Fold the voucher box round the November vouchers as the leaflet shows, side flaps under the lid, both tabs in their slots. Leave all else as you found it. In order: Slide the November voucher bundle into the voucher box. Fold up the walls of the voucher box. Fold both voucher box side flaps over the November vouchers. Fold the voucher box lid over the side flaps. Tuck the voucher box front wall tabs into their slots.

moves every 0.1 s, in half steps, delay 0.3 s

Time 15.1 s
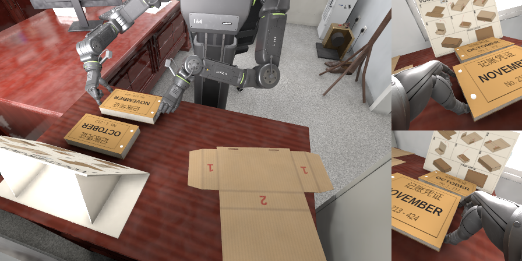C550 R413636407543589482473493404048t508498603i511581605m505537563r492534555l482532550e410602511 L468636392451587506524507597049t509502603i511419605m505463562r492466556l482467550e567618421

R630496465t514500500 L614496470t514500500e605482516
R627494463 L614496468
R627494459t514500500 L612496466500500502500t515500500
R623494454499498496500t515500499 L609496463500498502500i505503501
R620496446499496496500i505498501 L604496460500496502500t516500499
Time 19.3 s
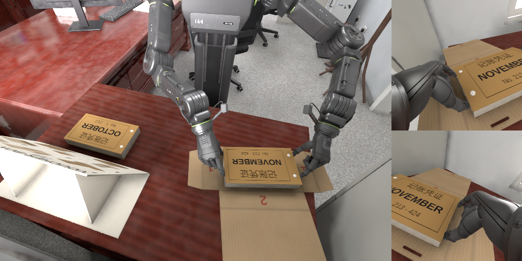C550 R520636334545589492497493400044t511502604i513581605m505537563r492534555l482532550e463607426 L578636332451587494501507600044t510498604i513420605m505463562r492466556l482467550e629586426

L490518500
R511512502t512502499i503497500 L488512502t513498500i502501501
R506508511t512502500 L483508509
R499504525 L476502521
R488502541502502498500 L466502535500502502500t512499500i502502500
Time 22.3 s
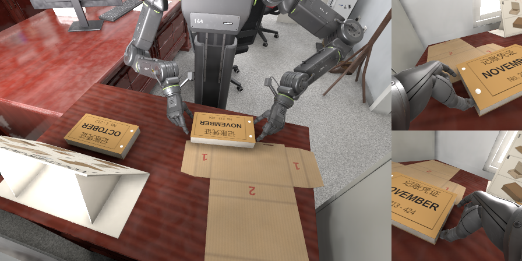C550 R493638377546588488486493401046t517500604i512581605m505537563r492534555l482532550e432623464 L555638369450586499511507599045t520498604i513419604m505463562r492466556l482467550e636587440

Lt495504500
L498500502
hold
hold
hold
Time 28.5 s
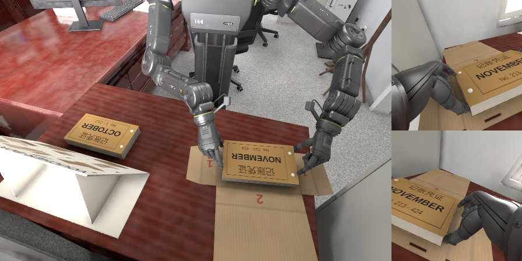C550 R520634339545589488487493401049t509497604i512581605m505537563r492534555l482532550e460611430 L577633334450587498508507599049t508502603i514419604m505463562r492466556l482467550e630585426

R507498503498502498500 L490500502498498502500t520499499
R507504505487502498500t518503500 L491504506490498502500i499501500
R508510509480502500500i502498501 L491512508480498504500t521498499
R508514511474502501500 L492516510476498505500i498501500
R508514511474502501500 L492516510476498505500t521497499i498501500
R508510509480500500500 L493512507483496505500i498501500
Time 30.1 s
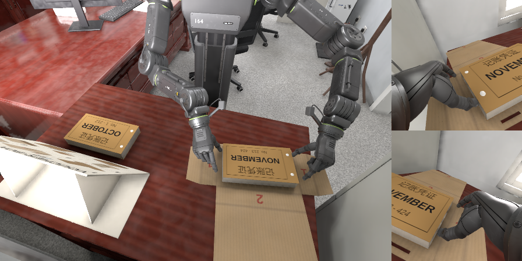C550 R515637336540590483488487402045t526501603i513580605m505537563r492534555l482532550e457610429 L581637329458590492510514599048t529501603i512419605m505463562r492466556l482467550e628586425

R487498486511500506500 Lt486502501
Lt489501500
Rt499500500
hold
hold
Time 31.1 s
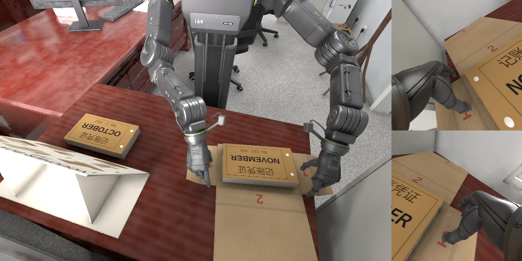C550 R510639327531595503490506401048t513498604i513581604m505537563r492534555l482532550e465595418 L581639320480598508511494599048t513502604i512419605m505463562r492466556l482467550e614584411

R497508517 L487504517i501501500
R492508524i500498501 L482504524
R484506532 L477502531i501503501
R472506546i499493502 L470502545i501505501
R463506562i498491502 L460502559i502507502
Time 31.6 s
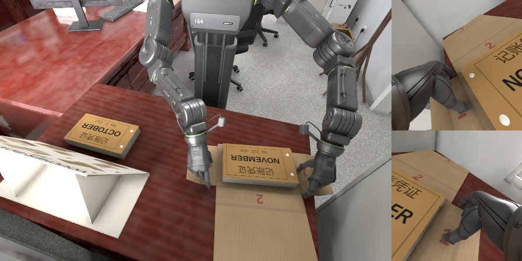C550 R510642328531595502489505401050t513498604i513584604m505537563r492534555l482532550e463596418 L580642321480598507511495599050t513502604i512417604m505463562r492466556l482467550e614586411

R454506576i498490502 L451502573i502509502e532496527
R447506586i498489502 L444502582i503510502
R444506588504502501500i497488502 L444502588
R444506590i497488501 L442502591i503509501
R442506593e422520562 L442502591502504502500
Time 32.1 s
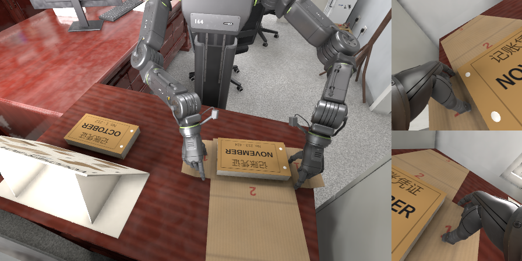C550 R505642337531595501490505401051t513498604i514586604m505537563r492534555l482532550e452603424 L574642330480598507510495599050t512502604i511415604m505463562r492466556l482467550e620586416

R442508591i498489501e425514563 L442502589i502508501
R447508586e432508560 L445504582
R452508577506502499500 L449502575504502499500
R462508564 L459504561504502499500
R469508549 L468504547
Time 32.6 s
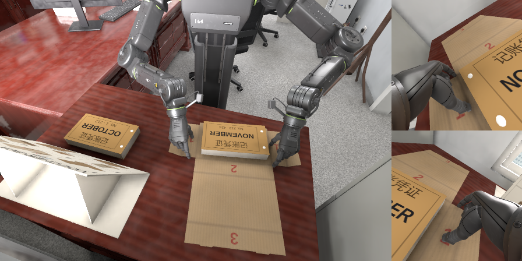C550 R494641355531595500489504401048t513498604i512581604m505537563r492534555l482532550e435609437 L563642347480598506511496599048t513502604i513420604m505463562r492466556l482467550e626586422

R479508530i499493501 L481502530i501505501
R485502515 L491498516
R483484507 L505478503i500506502
R476464503 L514460497
R480462502i499496500 L516460497i500503501
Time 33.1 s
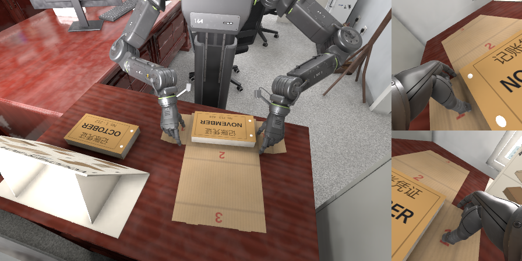C550 R486641367532595500488504401048t513498604i512580605m505537563r492534555l482532550e425610447 L555642359480598507511495599048t513502604i513420604m505463562r492466556l482467550e627587424

R488474502i501504499 L510474500i499496499
Ri501507499 Li499495498
Li499495499
hold
Ri500502500 Li500499500
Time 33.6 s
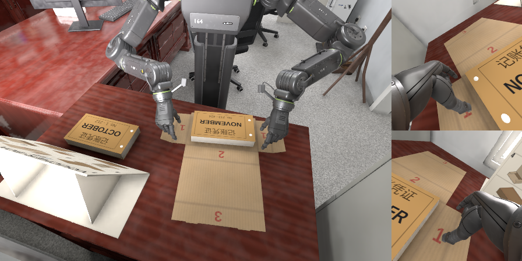C550 R483637368531595502488506401045t513498604i511574605m505537563r492534555l482532550e423607447 L557636358480598508512494599046t512502604i513424606m505463562r492466556l482467550e629584425

R495498505496492503500t500503497i500495493 L505498503498508500500t500497497i500506493
R489498508493480505500t500509491i501489487 L515498505494522499500t500491491i500511487
R484498513489468508500t500511488i501490488 L524500508489532498500t500489488i500510488
R481500516487462509500t500509493i500498499 L529500511487538496500t501490493i501502499
R479500518487458509500t500510498i501492499m500500498r500500498l501501498 L531500510487542496500t500490498i501509499m500500499r500500498l501500499
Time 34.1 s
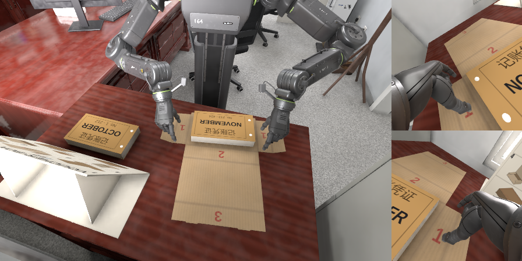C550 R482636368531595502489506401046t513499603i512578604m505537563r492534555l482532550e422607447 L558636358480598508513494599046t513501603i512422604m505463562r492466556l482467550e629584425

R479502518487458509500t500499499i500498498m501500500r500501500l501500500 L531500510489542498500t500500498i500502498m500500501r500499500l501500500
R479502516487458509500t500501500i500498499m501500500r500501500l501500500 L530500508489542498500t500498500i500503498m500500499
R479502516487458509500t500496498i499503498m500500501r500500501l500500501 L531502510489542498500t500504498i500497498m500500501r500500501
R479502516488458511500t500500498 L531504510487542496500t500501498
R481504516488458511500t500500498 L531504510487542496500
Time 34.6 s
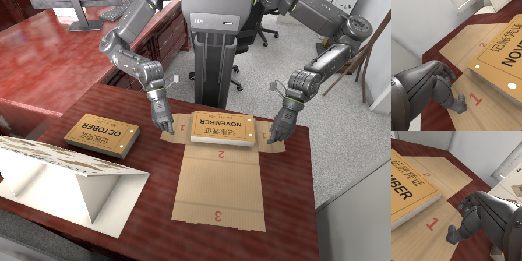C550 R479636370524597502516498401025t513513593i514565593m505537562r492534554l482533549e416603451 L564636360484599505539501592025t513487593i513436593m505463562r492466555l482467550e634580430

R481506516487460509500 L531504510487542496500
R481508516487460509500 L530506508487542498500
R483512516487458509500 L528510509489542498500
R484514513488458511500 L528512509487542498500
R488516511488458511500 L524518508487542496500
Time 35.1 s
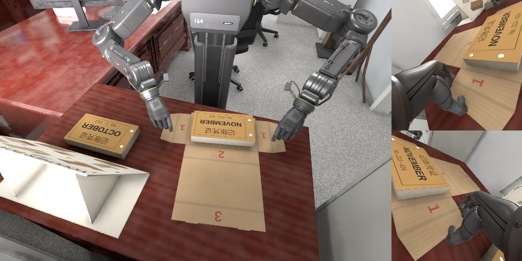C550 R474638373517599499545491411028t513511591i513568591m505537562r492534556l482533550e410599454 L570637361487599501566507575028t513489591i513433591m505463563r492466556l483467550e637576433

R490520510488458511500 L518522507487542496500
R495522507489466508500 L509524506489536498500
R501524504 L501526504
R505522503 L496520503
R503512504500496500500 L496514503
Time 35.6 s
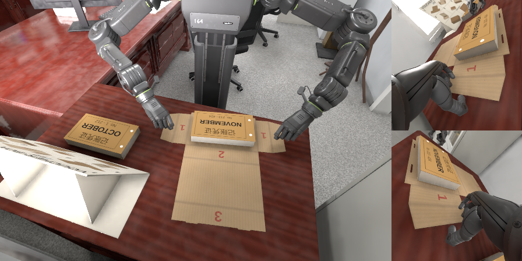C550 R471641376511599494571488430028t513511591i513568591m505537562r492534556l482533550e408596455 L576640363489599496585511551028t513489591i513433591m505463563r492466556l483467550e638577435

hold
R500502502
hold
hold
R508502498 L488500502
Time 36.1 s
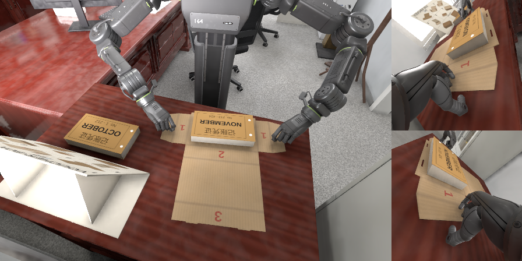C550 R471644376509599492577488438028t513511591i513568591m505537562r492534556l482533550e408597455 L576644363489599495590513542028t513489591i513433591m505463563r492466556l483467550e637579434

R518500497 L480500504
R520500498t500499499 L478502504
R516500499 L482500503
R510498500
R504494501 L491496504
R504486501e497492494 L491486504t502499500
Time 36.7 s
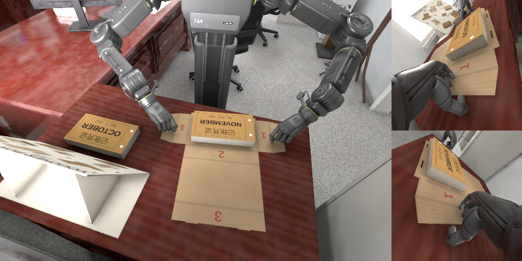C550 R473644375509599493578488438028t513511591i513568591m505537562r492534556l482533550e410597453 L574644363489599495590512542028t513489591i513433591m505463563r492466556l483467550e636580433

R506474501t502501499 L491476504e504486497
R510468500 L486468503t504498499
R515468501 L484466503500500500500t504497498
R518472501t503502499 L480470504
R516480499 L482478503t505495498
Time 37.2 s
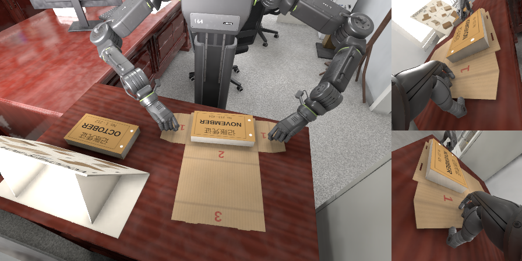C550 R475643375509599493578488438030t511509591i513568591m505537562r492534556l482533550e409597453 L573643363489599495590512542031t510491592i513433591m505463563r492466556l483467550e636579433

R496492503497502496500t505503499 L502492502499500504500t506495497
R474504505495502493500t505503499 L522508500496500509500
R469526506492502489500 L528528499494500511500t504497498
R475540507489500488500t501500500 L522540500492498514500t502500499
R487534505t498499500 L513534502t498503501
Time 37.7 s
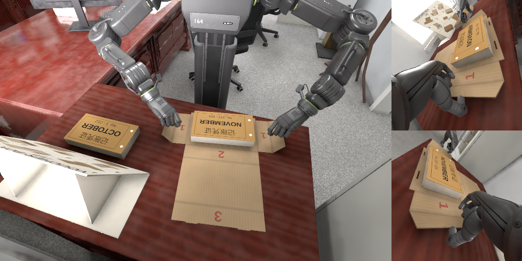C550 R476638375509599492578488438029t512511591i513568591m505537562r492534556l482533550e409595451 L571637364489599495590512542028t512489590i513433591m505463563r492466556l483467550e637576433

hold
Rt498499500 Lt497503501
hold
hold
hold
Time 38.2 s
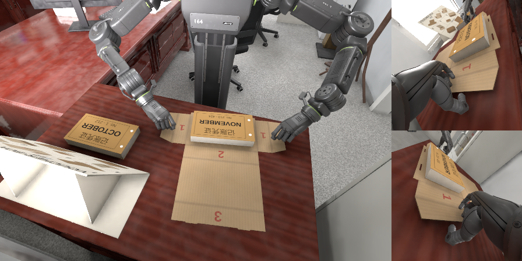C550 R472643376516598487576480439028t514512590i513568591m505537562r492534556l482533550e408597457 L575644363482598491589520541027t515488590i513433591m505463563r492466556l483467550e637579435

hold
hold
R502498502
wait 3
R510500500 L493500503
R520496498 L482496503
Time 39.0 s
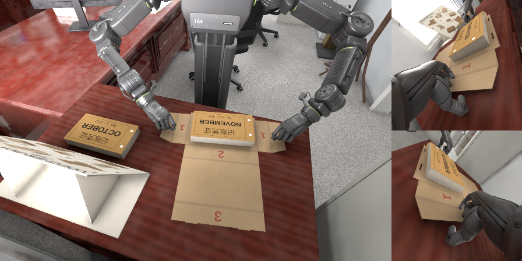C550 R472643376516598487576480439028t513511590i513568591m505537562r492534556l482533550e408597457 L575644363482598491589520542029t513489591i513433591m505463563r492466556l483467550e637579435

R528478499500500498500 L471478506498500502500
R530458498497500496500 L460458506497500505500
R534440497495500493500 L457440508496500509500
R540432498492502489500 L455430509494498513500
R546432497491512487500 L453432509497490515500
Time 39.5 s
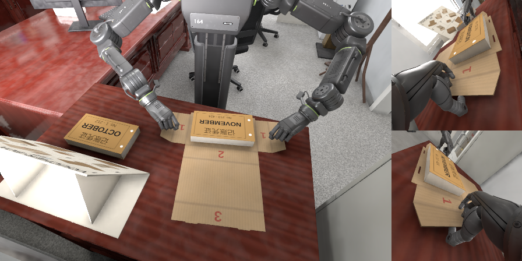C550 R476642375516598487576479439028t513511590i513568591m505537562r492534556l482533550e409598455 L572642363481598491588521542029t513489591i513433591m505463563r492466556l483467550e637579435

R554438496493522487500 L447440510498480513500t501499500
R555456498500528492500 L445456511503472507500
R555472498509530494500 L443472511511470502500
R560484496516528497500t501500500 L437484512516472499500e481500467
R566494495524526499500 L431492513524476495500
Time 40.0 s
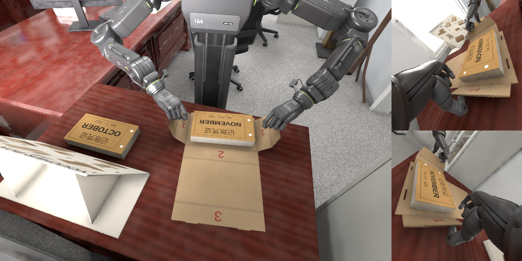C550 R486628374522596481570471434028t512511590i513568591m505537562r492534556l482533550e410598453 L561629365474596487583529547029t512489591i513433591m505463563r492466556l483467550e638576435

R570504495531522502500 L429502512529478492500
R571516497535522503500 L429516512535478489500t504500499m500501500
R563528500537522503500t505500500 L437528512537476489500
R555536502539522503500t506500500 L447536512537474489500t506499499
R541550502541524500500t511501500 L460550512539474490500m500502500
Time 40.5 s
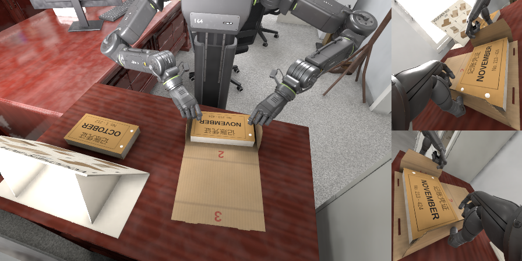C550 R499626373520598492555482419029t509511591i513568591m505537561r492534556l482533550e420603445 L548626367479598497574518565029t509489591i513433591m505462562r492466556l483467550e635576429

R529560501541524500500t513502500m500498500e540504474 L473562507541474490500t513496499
R510538500528518499500t508501499e514490479 L489542504531480494500t511498499m500501500
R493516505516510501500e493480487 L505516505t507500499
R475500507t502500500 L523498504t504501499m500499500
R463492507 L536492499t501502500
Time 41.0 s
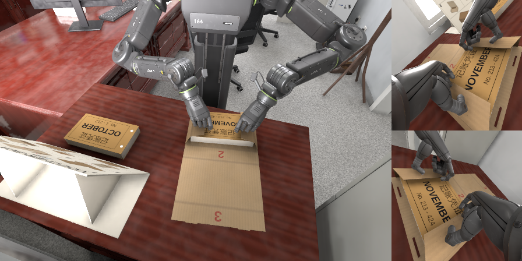C550 R508634373519597517542508409028t515511590i513568591m505537563r492534556l482533550e433605435 L539634369486597520562493578026t514487590i513433591m505464562r492466556l482467550e624583419

R454494507 L544494496502500500500t501502500
R450498506t499499500 L548500495500500500500t499503500
R451506508498500498500t498499500 L548506495498500502500t498503500
R452510507493500497500t497499500 L544510498494500503500t497502500
R465510507491500496500t496499500 L533510500491500506500t497502500
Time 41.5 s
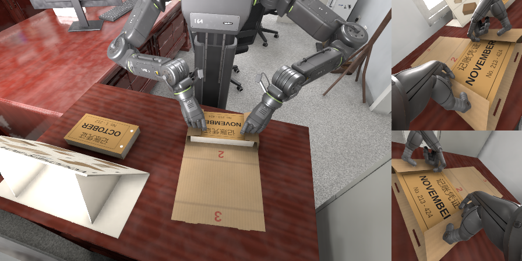C550 R503634374519596521539512409028t519512590i513568591m505536562r492534556l482533550e430602435 L545634369486596525560488579027t520488590i513432591m505463562r492466556l482467550e626582419

R476508505489500496500t495500500 L522508500491500506500t495502500
Rt495500500 L510504500493500505500t495501499
Rt496500500 Lt495501499
R498502502498500498500t497500500
hold
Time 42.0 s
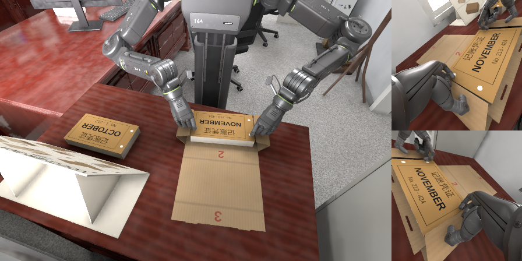C550 R495636375521596516539507408029t514511591i513568591m505536562r492534556l482533550e423602441 L553636368483596521560493580029t515490591i513433591m505463562r492466556l482467550e630580425

R498500502 Lt499500499
hold
Rt500501500
Lt501500499
hold
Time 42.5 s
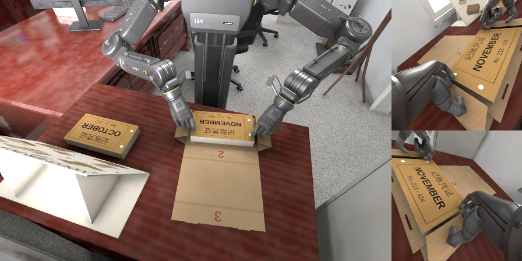C550 R495636375522596515539505408029t511511591i513568591m505536562r492534556l482533550e422603442 L553636368482596520560495580029t511489590i513433591m505463562r492466556l482467550e631580425

Rt501500500 Lt501500500
R498502500t501500500
hold
Lt501501500
hold
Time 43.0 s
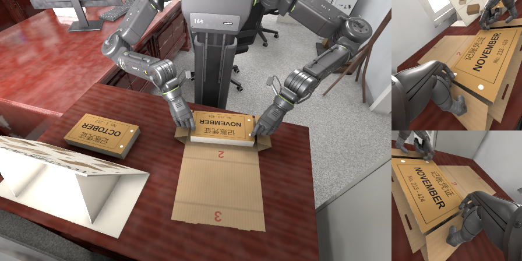C550 R494636375522596515539505408028t512511591i513568591m505536562r492534556l482533550e422603442 L553636368482596520560495580028t512489590i513433591m505463562r492466556l482467550e631580425

hold
R483464487494492501500 L511464484492508500500
R467430468486484503500 L521430461486516501500
R464416438480478504500 L519416431480520502500
R469428412480478502500 L509428409480522502500
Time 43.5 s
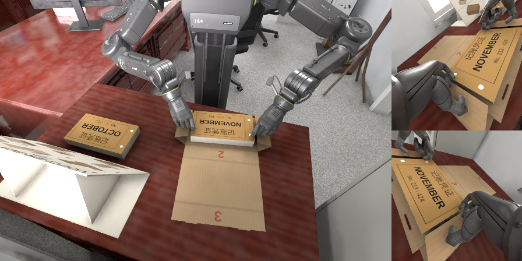C550 R494636375522596515539505408028t513511591i513567591m505536562r492534556l482533550e422603442 L553636368482596520560495580029t513489590i513433591m505463562r492466556l482467550e631580425

R479450390480478502500 L493450389480522502500
R485472379480478502500 L483472379480524502500t500499500
R492494373478476504500 L474494377478522502500e419518428
R497516376478478504500 L471516379478522502500e407522430
R500540384476478505500 L470540388476522501500
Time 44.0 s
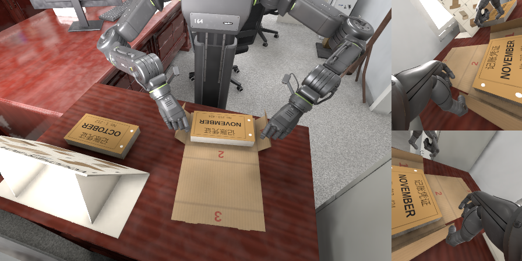C550 R488622358518598505553495415028t513511591i513568591m505536562r492534556l482533550e422595435 L555622350483598509572506570029t513489591i513433591m505463562r492466556l482467550e628578420

R502564396476478503500 L470562400476522501500
R503590420476478505500 L475590423476522501500
R504606446478480504500 L480606449478520500500
R505592475484486503500 L485594474484514499500
R509566492 L489568494
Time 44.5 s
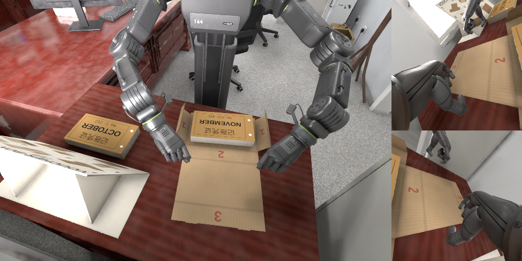C550 R487629332516598494567484428028t513511591i513568591m505536562r492534556l482533550e438591422 L549629324482598497582517554028t513489591i513433591m505463562r492466556l482467550e608583406

R509536502 L492536502
L495514505
R501504506498500502500
Lt500501500
hold
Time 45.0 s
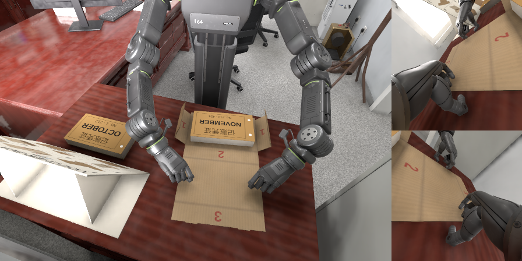C550 R489644326516598487573479435028t513511591i513568591m505536562r492534556l482533550e453592418 L547644319481598490586521546028t513489591i513433591m505463562r492466556l482467550e594590403

Rt501499500
R507502503 L493502503
R517502503t502499500 L483500505t501501500
R523502502 L477500507
R519502502 L479500506
R511498504500500498500 L487496505500500502500t502500500
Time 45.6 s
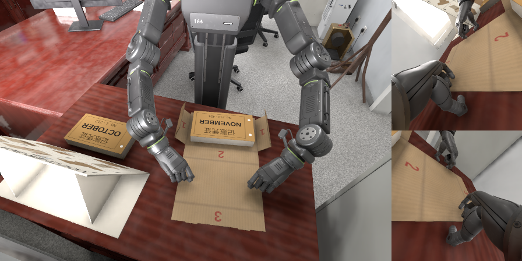C550 R489644326515598486573480435028t512511590i513568591m505536562r492534556l482533550e453592418 L546644319482598490586521546029t512489590i513433591m505463562r492466556l482467550e593590402

R507492505497500496500 L493490503499500504500
R505480505491500494500 L495480505493500507500
R504466509484500491500 L496466509486500511500t503498499
R503454516475500488500t503502499 L499452515479500516500
R500446520471500485500t503503499e440532538 L502444520476502521500t503497499e555512530
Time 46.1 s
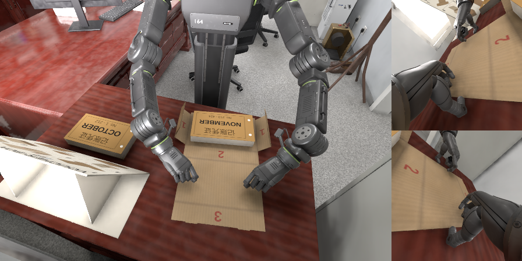C550 R492643326515598486573479435030t512510591i513568591m505536562r492534556l482533550e454592417 L544644319482598490586521546030t511491591i513433591m505463562r492466556l482467550e593591402

R499442527466500484500 L503442524470502524500t504497499e558514538
R502442532462498483500t504503499 L504442530468502524500e555520544
R503444536460496483500 L503444536464502525500t504497498e550530549
R506446542458496484500 L504446540462504526500
R507450546457496486500 L502448544460504524500
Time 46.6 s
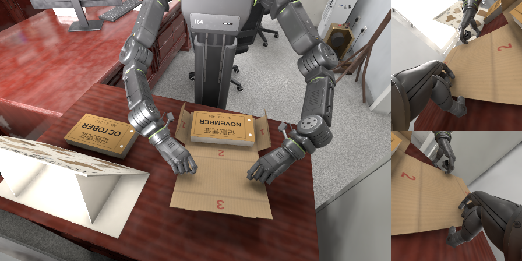C550 R491635327522593470571463440029t512510591i513568591m505536562r492534556l482533550e443598424 L544635321471593476583537541030t512490591i513433591m505463562r492466556l482467550e603593408

R507454548457496488500 L503452546459504522500t505497498
R508458551457496490500t504502499 L502456551461504520500
R509462555457496490500 L502460555461504520500
R509470549464496493500 L501468549466504515500
R509480535477496494500 L499478537478502510500
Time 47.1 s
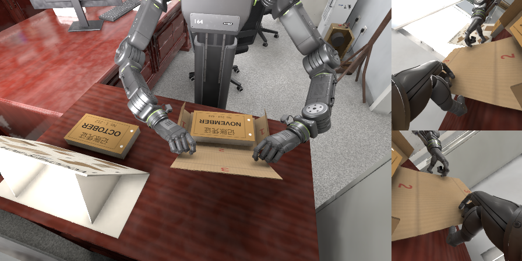C550 R492623334532577444568441457028t512511591i513568591m505536562r492534556l482533550e434607436 L545624328456576453576560525029t512489591i513433591m505463562r492466556l482467550e613600420

R506496511496498499500t505502499 L492494512496500503500t505499499
R504514479516502501500t505501499 L486510480518498497500
R502528459533504502500 L484526458533498490500
R503538451542504504500 L482536450540496484500e480448430
R503542453544506506500 L483540454541494482500
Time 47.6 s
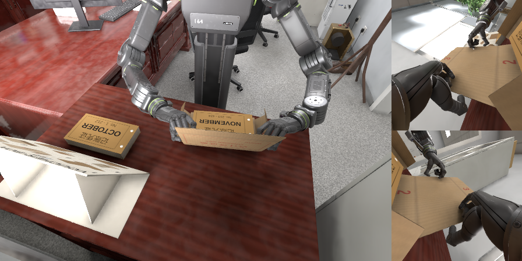C550 R492617341536562430567431473028t512512590i513568591m505536562r492534556l482533550e432613445 L547618335449562440571569511028t513488590i513433591m505463562r492466556l482467550e616607430

R504546456545506510500 L484544458541494480500
R504540467543506510500t505501499 L488538468537494479500
R506528477537504511500 L490528478531496482500
R494516489526504507500t505501499 L502514487524494485500
R476504501515506503500 L523502493
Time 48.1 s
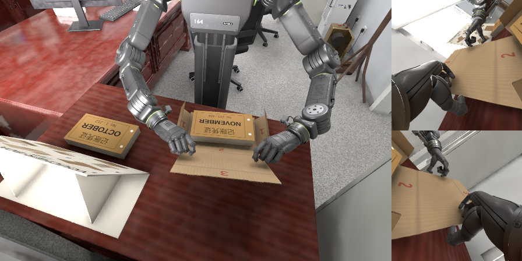C550 R492626332531580449569444453028t512511590i513568591m505536562r492534556l482533550e436606434 L545626326458580458578556529029t513489591i513433591m505463562r492466556l482467550e612598417

R461500512512510498500 L537498501514490497500
R462498524521516492500t499500500 L541498512521484504500t499500500
R471498530530520486500t496499500 L533498522532480508500t496502500
R478498533535522483500 L528498527538478509500
R480500534537524481500 L526498528540476509500
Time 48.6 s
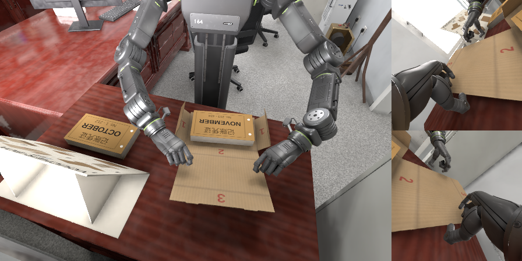C550 R488630330525590464569457442027t517512590i513568591m505536562r492534556l482533550e437601429 L548630323467590471581543540027t517487590i513433591m505463562r492466556l482467550e609593412

R480500534537524481500t499499500e474492511 L526498530540476509500t499501500
R480500534537524481500 L526500530540476509500
R481498536537524483500 L526500530540476509500
R481498536537524483500 L526500530540476509500e519480502
R481500536537522483500 L524500530541478510500e519478504
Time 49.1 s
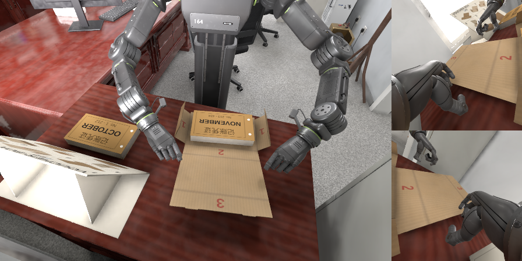C550 R483631337532593481553466422028t513512590i513568591m505536562r492534556l482533550e431600432 L555631328465593489570534562028t513488590i513433591m505463562r492466556l482467550e615589414

R480502534537522481500 L526500530541478510500e517480505
R480502534537524481500 L526500530540478509500e516484507
R483500530530520484500 L521500524534480506500
R490500520519512490500 L513500516521488504500
hold
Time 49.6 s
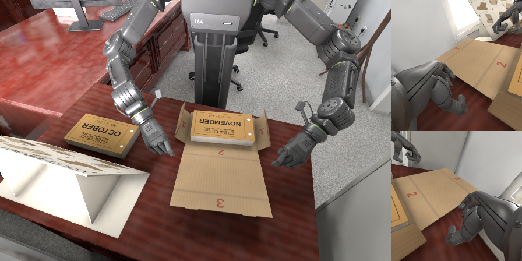C550 R479631344543590501535484408028t513511590i513568591m505536562r492534556l482533550e426599435 L560631335458590510556517581028t513489590i513433591m505463562r492466556l482467550e621585416

L501498504
hold
hold
hold
hold
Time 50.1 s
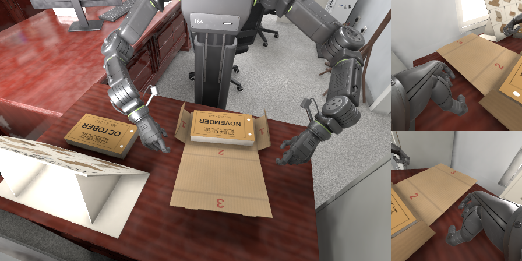C550 R477631348549587509526495404028t513511590i513568591m505536562r492534556l482533550e424599437 L563631338454586520548505587028t513489590i513433591m505463562r492466556l482467550e622583417

R500496502
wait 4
Lt500503504i500494503m500499504r500500501
Lt501514509i500480505m499491519r499499513l500501504
Lt501526508i503467501m498462534r497479535l499495523
Lt500534498i505468496m498434524r497444537l495467537
Lt499528491m499436507r499431519l492432519
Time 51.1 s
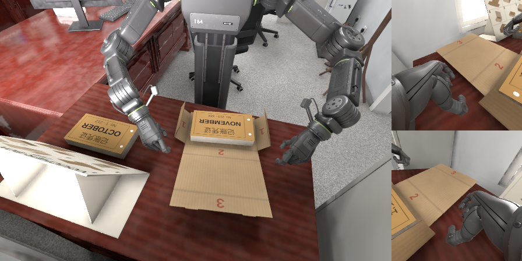C550 R478631348549587509526495404028t513511590i513568591m505536562r492534556l482533550e424599437 L563631338454586520548505587030t513490591i513431592m505463563r492466556l482467550e623583417

Lt499516490i502490496r501447499l493436498
Lt499506494r501473491
Lt499502497r500489493l500489490
Li500499499l500495494
Rt500497504i500506503m500501504r500500501 Ll500496495
